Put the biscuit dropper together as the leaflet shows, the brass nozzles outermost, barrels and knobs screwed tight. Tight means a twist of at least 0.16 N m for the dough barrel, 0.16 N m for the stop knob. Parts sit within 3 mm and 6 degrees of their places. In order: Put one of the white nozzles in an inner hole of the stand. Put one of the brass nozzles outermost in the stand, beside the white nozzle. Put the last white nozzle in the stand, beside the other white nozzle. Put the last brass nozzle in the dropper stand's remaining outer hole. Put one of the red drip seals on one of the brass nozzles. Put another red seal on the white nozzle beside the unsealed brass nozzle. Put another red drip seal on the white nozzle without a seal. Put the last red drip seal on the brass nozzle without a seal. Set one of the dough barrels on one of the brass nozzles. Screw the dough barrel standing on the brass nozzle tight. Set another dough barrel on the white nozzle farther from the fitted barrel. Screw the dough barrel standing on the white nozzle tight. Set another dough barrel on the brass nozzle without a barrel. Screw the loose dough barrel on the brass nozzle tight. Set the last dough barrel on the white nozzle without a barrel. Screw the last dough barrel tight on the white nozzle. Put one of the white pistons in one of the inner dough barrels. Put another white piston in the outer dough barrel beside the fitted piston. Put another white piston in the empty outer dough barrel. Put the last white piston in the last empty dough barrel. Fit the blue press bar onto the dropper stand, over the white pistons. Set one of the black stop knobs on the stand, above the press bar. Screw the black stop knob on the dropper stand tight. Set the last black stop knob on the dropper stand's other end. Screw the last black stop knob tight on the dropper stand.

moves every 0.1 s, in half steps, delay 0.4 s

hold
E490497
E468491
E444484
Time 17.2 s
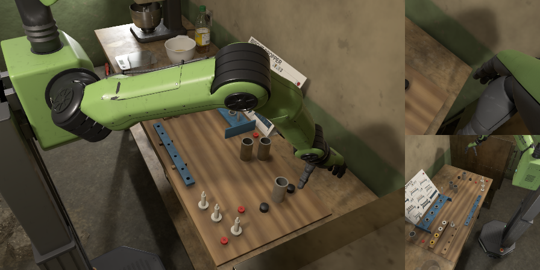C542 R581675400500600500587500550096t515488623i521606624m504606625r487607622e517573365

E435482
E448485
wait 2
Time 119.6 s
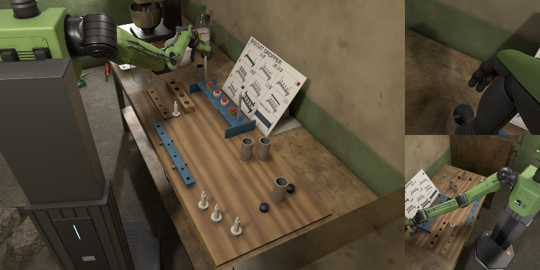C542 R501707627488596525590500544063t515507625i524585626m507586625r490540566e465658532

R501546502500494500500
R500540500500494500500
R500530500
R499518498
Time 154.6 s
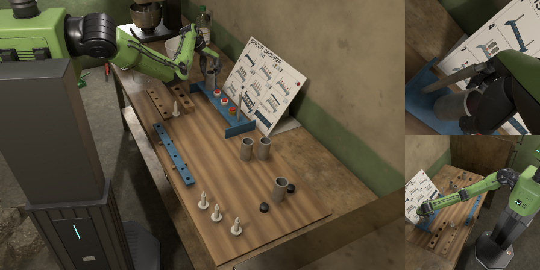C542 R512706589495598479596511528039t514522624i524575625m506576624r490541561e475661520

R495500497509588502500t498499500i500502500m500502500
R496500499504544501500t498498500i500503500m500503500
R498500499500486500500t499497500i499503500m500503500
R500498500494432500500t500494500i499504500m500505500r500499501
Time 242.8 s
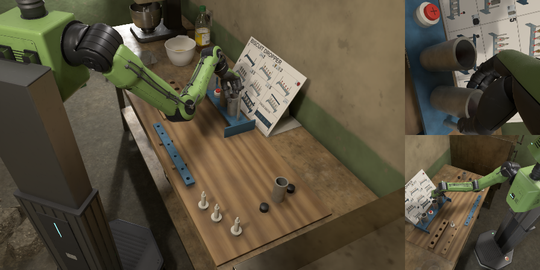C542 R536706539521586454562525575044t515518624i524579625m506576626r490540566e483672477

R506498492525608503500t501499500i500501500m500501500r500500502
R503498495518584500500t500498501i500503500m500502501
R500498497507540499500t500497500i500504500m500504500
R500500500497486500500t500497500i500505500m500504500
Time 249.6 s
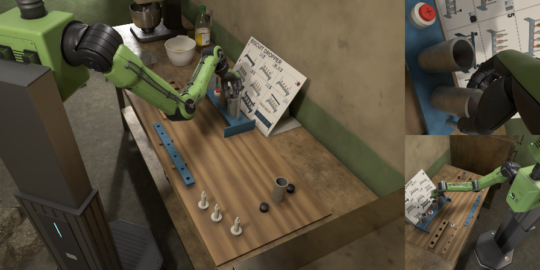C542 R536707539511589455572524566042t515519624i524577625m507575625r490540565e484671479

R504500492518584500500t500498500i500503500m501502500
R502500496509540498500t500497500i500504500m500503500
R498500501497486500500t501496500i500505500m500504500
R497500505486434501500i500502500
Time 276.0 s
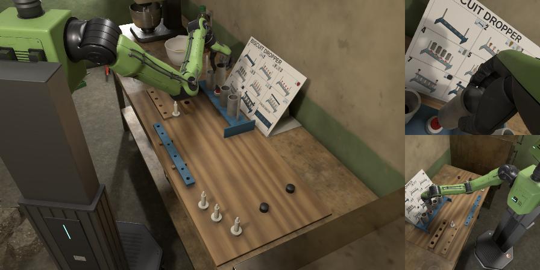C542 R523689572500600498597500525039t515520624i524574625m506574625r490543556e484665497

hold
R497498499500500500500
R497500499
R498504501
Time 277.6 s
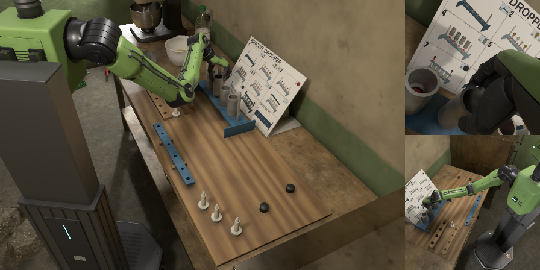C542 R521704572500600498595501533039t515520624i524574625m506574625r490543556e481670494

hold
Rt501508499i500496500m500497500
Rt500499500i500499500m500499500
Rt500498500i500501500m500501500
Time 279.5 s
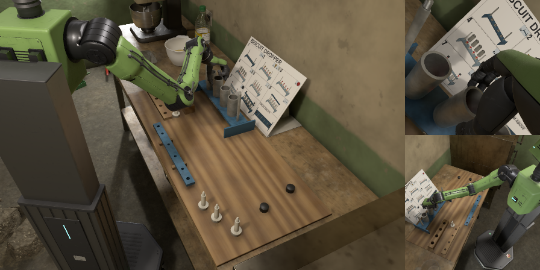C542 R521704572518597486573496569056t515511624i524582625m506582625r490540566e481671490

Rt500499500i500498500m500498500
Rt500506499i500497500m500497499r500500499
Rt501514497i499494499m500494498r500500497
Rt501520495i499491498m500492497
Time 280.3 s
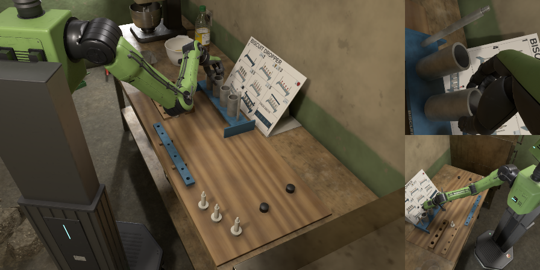C542 R521704572540590483542498591040t515521624i524575625m506576625r490540564e480673487

R508498494542600537500t502517497i499491499
R506498490545600531500t503516497i499492499m500492498r500501497
R504500491543600527500t502512498i499494499m500494499
R503500492532604526500t500504499i500498499m500498500r500500501
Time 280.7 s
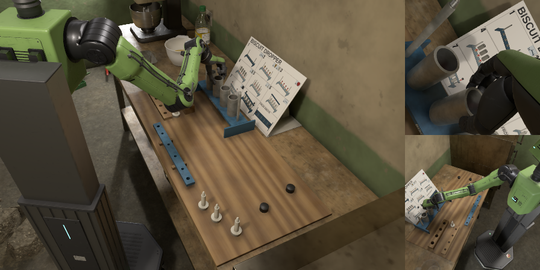C542 R521704573517597486574497568039t514521624i524574625m506575625r490540561e481672490

R502500495520600526500t499500500i500501500m500501501
R499500498509564518500t498499499i500502500m500503500
R498500501502516504500t499498500i499504500m500503500
R500498500495458489500t500497500i499504500m500504500
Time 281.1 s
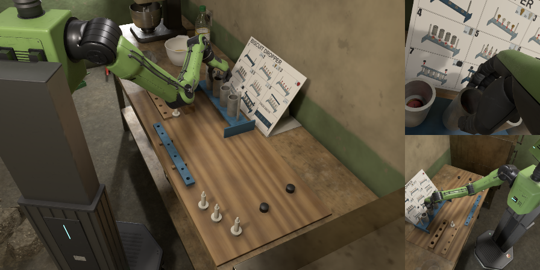C542 R521704572493598517599509490040t516520624i524575625m506575625r490541558e481669495

R498498501485414476500t501494500i500505500m500505500r500499503
R496498505473398474500i500503500m500502500r500499505
R494500510462398475500i500501500r500500505
R495500512458400470500
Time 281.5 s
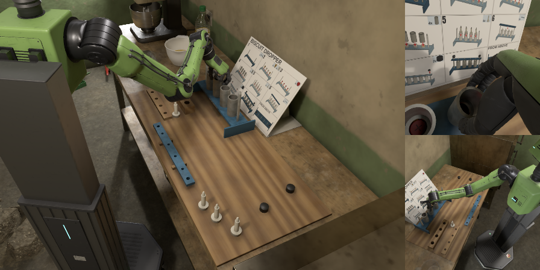C542 R521704572491597520596514475047t514517624i524579625m507579625r490541559e480668498

R491502509458400467500t500505500i500496500m500496500r500500502
R488502504459402460500t500506500i500495500m500495500r500500501
R489504501466408459500i500495500m500495500
R493502499479444473500t500504500i500495500m500495500
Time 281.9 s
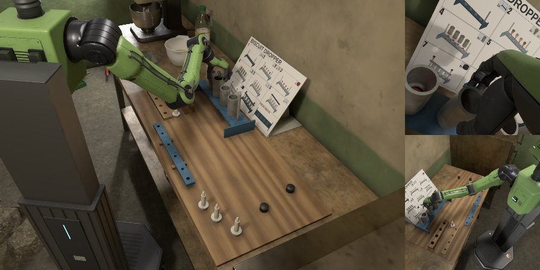C542 R521704572506600493588498548054t515512624i524581625m507581625r490540565e481670492

R496502500496486493500t500503500i500499500m500496500
R503500501514536518500t501500500m500499500
R506498499526578538500t501506499i500496499m500497499r500500499
R508498498537596542500t501514498i499492499m500493498r500500497
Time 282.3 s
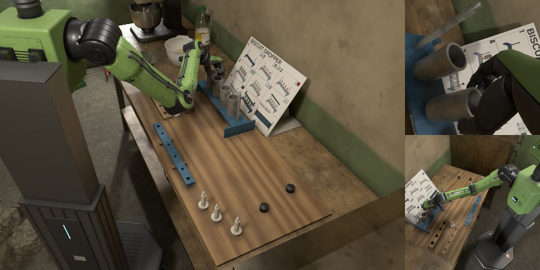C542 R521704572540590483544498590043t515518624i524577625m506576625r490540566e480673487

R506498495542600537500t502519496i499491498m499490497
R506498490545600531500i499492499r500500497
R504500491543602527500t502514497m500492498
R504500491532604526500t500505499i500497500m500498500r500500501
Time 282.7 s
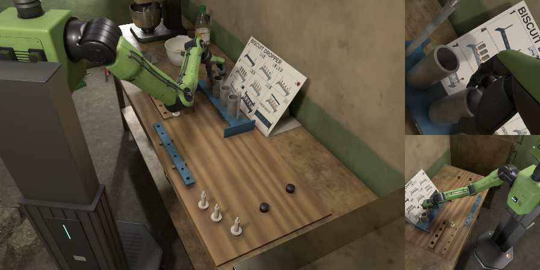C542 R521704573513598488579497561040t514520624i524575625m507575625r490540565e481671492

R502500495520600526500t499499500i500501500m501501501
R499500498509564518500t499499500i500503500m500503501
R497498499502516504500t499498500i499504500m500504500
R499498498495458489500t500496500i500504500m500504500
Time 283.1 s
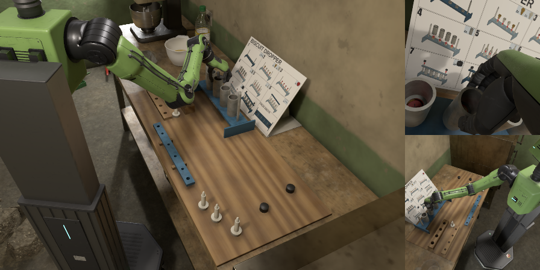C542 R521704572494599514600506500039t515520624i524574625m506574624r490540562e481670493

R498498501486416478500t500495500i500504500m500504500r500500501
R497498506473398474500t501496500m500502500r500500502
R494500510462398475500
R494502510456400471500
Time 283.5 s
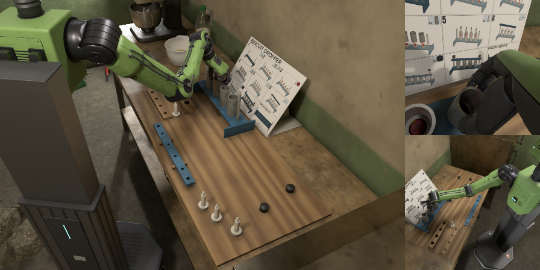C542 R521704572491597521596514476047t514517624i524578625m506579625r490540564e480669497

R491502509456400467500t500505500i500496500m500496500r500500501
R489502506460400462500t500506500i500495500m500495500
R489502501467408458500i500495500m500495500
R493502499481442472500t500504500i500495500m500495500
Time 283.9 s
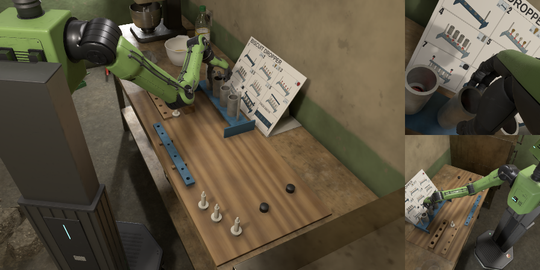C542 R521704572502600497592499539053t515513624i524581625m506581625r490540565e481670493

R497502499496486493500t500501500i500499500m500499500
R503500501513538520500t501506499i499496499m500497499r500500499
R505498502526578538500t501513498i499492499m500494498r500500497
R508498498537596542500t502518496i499490498m500491497
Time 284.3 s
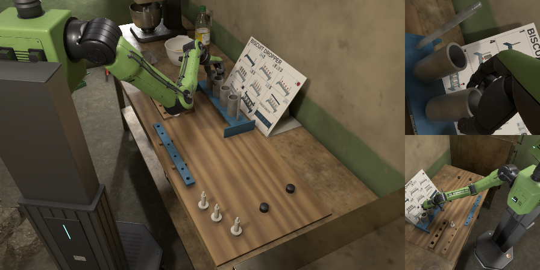C542 R521704572538591483545497589043t515518624i524577625m506577625r490540566e480673488

R506498495543600536500i499491499r500500497
R504498491545600531500t504519496i499490499m500491499r500500497
R504498491543602527500t503514497i499492499m500493499r500500498
R503500492533606528500t500504500i500497500m500498500r500500501
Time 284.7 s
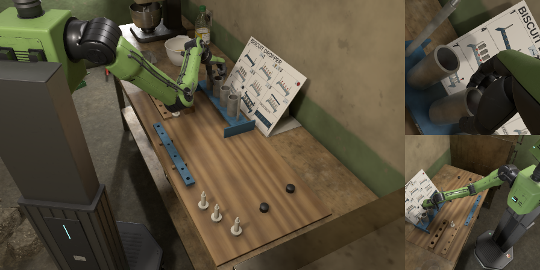C542 R521704573517597485573497568039t513520624i524575625m506575625r490540564e481672490

R500500496520600526500t499499500i500501500m500501500r500500502
R500500500509564518500t499498500i500503500m500503500
R498500501500516504500t500497500i500504500m500504500
R500498500495458489500t501497500i500504500m500504500
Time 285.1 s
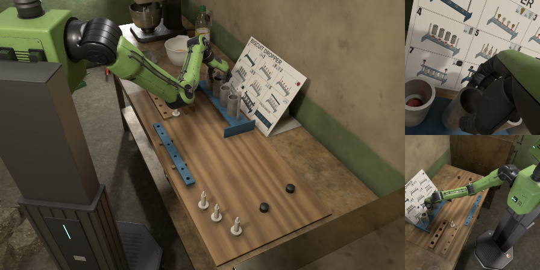C542 R521704572494599515600506500039t514520624i524575626m507574624r490540561e481670493

R499498503485414476500t502495500m500505501r500500502
R497498504473398473500i499502500m500502501
R495500507462398475500r500500502
R494502510459400472500
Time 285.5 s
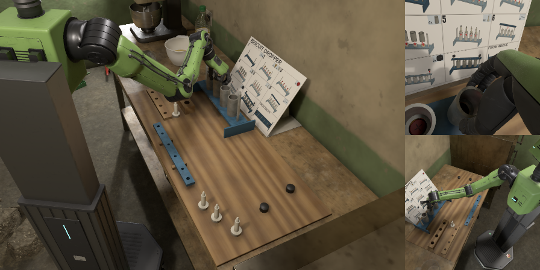C542 R521704572491597522594516468046t513517624i524578626m507578624r490540563e480668500

R492502511457402468500t501505500i500496500m500496500r500500501
R489502505460402462500i500495500m500495500
R487502500467408458500t500505500i500495500m500495500
R492502497481442472500t500504500i500495500m500495500
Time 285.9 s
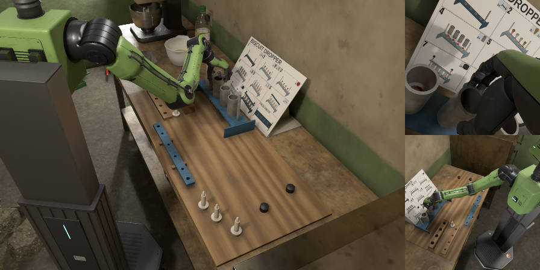C542 R521704572506600493588498548053t514513624i524581626m507581625r490540565e481671492

R497502499492478488500t500501500i500498500m500499500
Rt500506499i500495499m500496499r500500499
Rt501514497i499492498m499493497r500500497
R498500501503508505500t501519496i499490498m499490497
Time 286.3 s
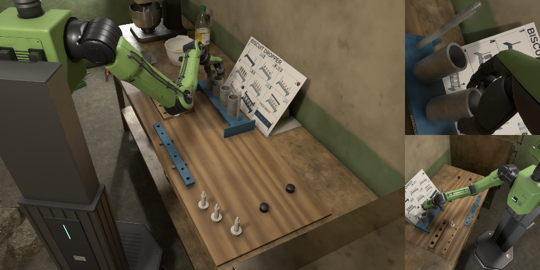C542 R521704572540590484544497590043t515519624i524577626m507576626r490540566e480673487

R502498499515542521500m500491497r500500497
R506496499528578537500t502518496i499489498m500490497r500500497
R508498498536596540500
R506498495542600537500t503517496m500490498r500500497
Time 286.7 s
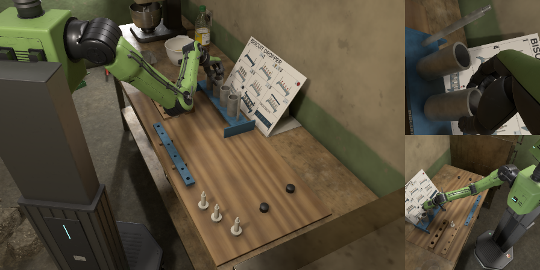C542 R521705573539590483544498590040t514520624i524575625m506575625r490540563e480673487

R504498491545600531500t504516497i499491499m500491499
R503500489543602527500t503512498i499493499m500493499
R502500490532606526500t500504500i500498500m500498500r500500501
R500500496518600527500t498500500i500501500m500501500
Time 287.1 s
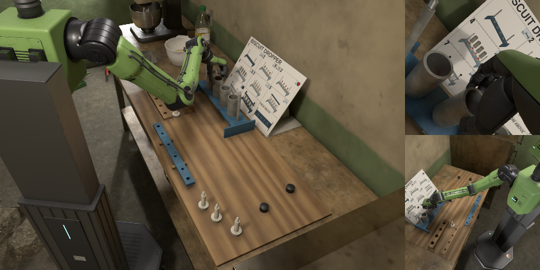C542 R521704573504600494589499545039t513521624i524574625m506575624r490540560e481671492

R497500499509564518500t498499500i500502500m500502500
R497500499502516504500t499498500i499503500m500503500
R499500498495458489500t500496500i499504500m500503500
R498500501485416476500t501494500i499505500m499505500r500500503
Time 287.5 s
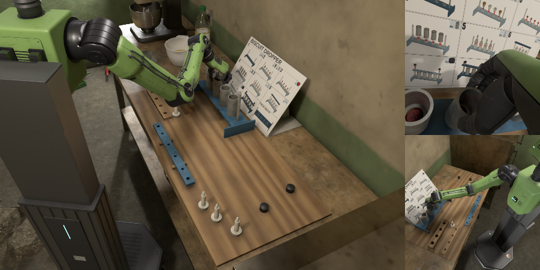C542 R521704572492598520597512481041t515519625i524575626m507575625r490540559e481669495

R496498506473398473500i500503500m500503500r500500504
R496500509462398475500t501497500m500501500r500500504
R494500510458400470500t501499500r500500503
R491502509458400466500t501505500i500496500m500496501r500500502
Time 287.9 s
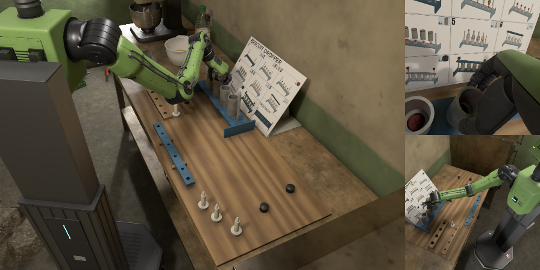C542 R521704572493598516599508493050t513515624i523580626m506581625r490540561e481670495

R489502505460402462500i500495500m500490501
R488504502466408459500t500505500i500495500m500495500r500500501
R491502500481442472500t500504500i500494500m500495500
R497500499496486493500t500504500i500499500m500499499
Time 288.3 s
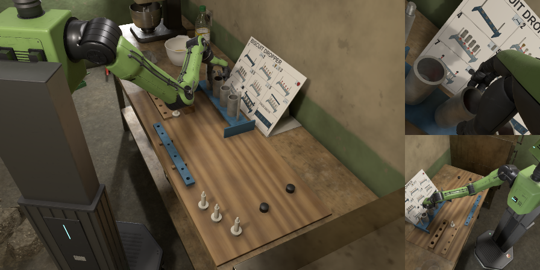C542 R521704573514598487577497563052t515514624i524580626m506581625r490540565e481671491

R503500501512538519500t500503499i500497499m500496498r500500499
R506498499526578538500t501510498i499493499m500492498r500500497
R507498496537596542500t502517496i499490498m500489497
R506498495543600536500t503518496i499490498r500500497
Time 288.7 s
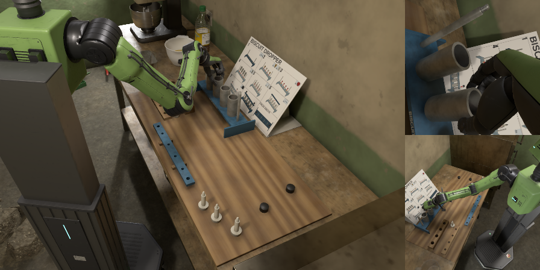C542 R521704572539591484544497590042t515519625i524576626m506576626r490540566e480673487

R504498491545600531500i499490498m500489498r500500497
R502498490541602528500t503513498i499493499m500492499r500500498
R501498493533606528500t500504500i500497500m500497500r500500501
R500500496521602527500t499499500i500501500m500501500r500500502
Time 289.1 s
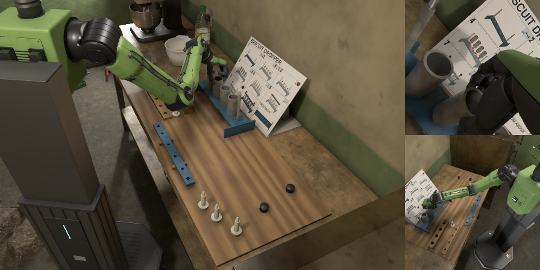C542 R521705573508599491585498553039t514521624i524575625m506574625r490540563e481671491

R497500499509564518500t499499500i500503500m500503500
R497500499500516504500t500498500i499504500m500504500
R500500500495460489500t500496500i499504500m500504500
R499498503486416478500t501495500i500504500m500504500r500500502
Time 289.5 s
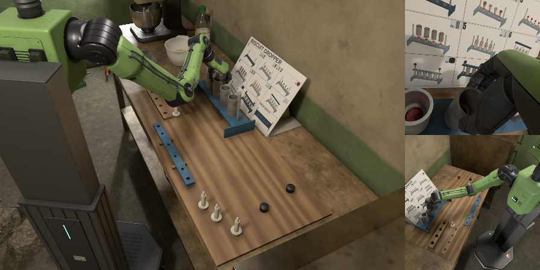C542 R521705572492598520597512481040t514519624i524575626m507574625r490540562e481670495

R496498505473400473500
R495500507462398475500t502497500r500500502
R494500510458400470500
R491502509458400467500t501505500i500496500m500496500r500500501
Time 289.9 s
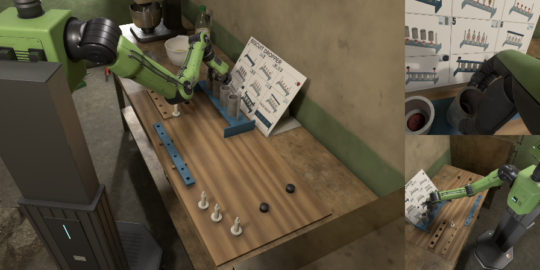C542 R521705572492598519598511484048t513516624i523579625m507579625r490540563e480669497

R489502505460402462500i500495500
R489504501466408459500t500505500i500495500m500495500
R491502500481442472500t500504500i500495500m500496500
R496502500496486493500t500504500i500495500m500496500
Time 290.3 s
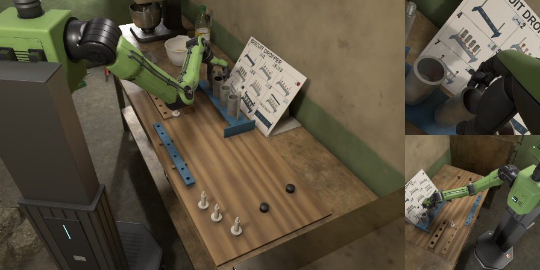C542 R521705573514598487577497563052t515514624i524581625m507581625r490540566e481671491

R503500501512538519500t500502500i500498500m500499500
R507498501526578538500t500509498i499495499m500496499r500500498
R507498496537596542500t501516496i499492498m499492498r500500497
R508498494541600535500t502517496i499491498m499491498r500500497
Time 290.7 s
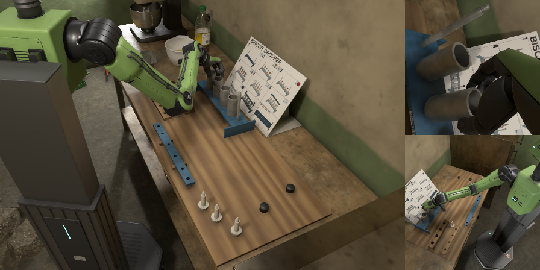C542 R521705572539591484544497590042t515519624i524576626m507576625r490540566e480673487

R506498490543600532500t503517496i499490498m500489497r500500497
R503498489542600525500t502513498i499492499m500492499
R502500490532604526500t500504499i500498500m500498500r500500501
R501500493520600526500t498500500i500501500m500502501
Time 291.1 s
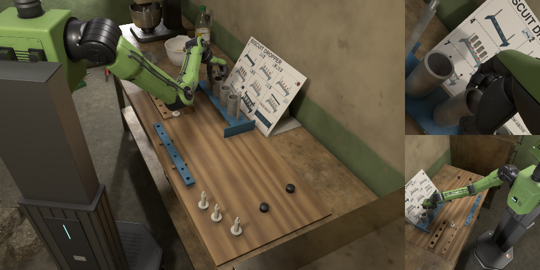C542 R521705573504600494590499545039t515521624i524575625m506576625r490540563e481671492

R498500496509564518500t498499500i499503500m500503500
R497498499500516504500t499498500i499504500m500504500
R500498500495460489500t500497500i499504500m500504500
R499498503488416477500t500494500i500504500m500504500r500500501
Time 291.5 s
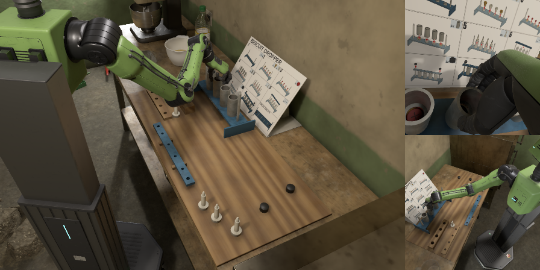C542 R521705572492598520597512481041t516520624i525575625m506576625r490540562e481670495

R497498506475398473500t501495500i500502500m500501500r500500502
R496498509461398473500r500500502
R494500510456400471500
R491502509456400467500t500505500i500496500m500496500r500500501
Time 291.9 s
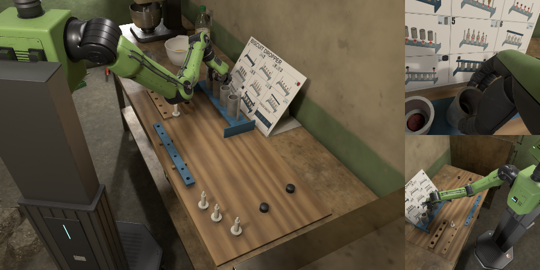C542 R521705572493598516599508493050t514516624i524581625m506581625r490540563e481670495

R488504504460400462500i500495500m500495500
R487504500467408458500t500505500i500495500m500495500
R491502500481442472500t500504500i500495500m500495500
Rt500499500i500499500m500499500
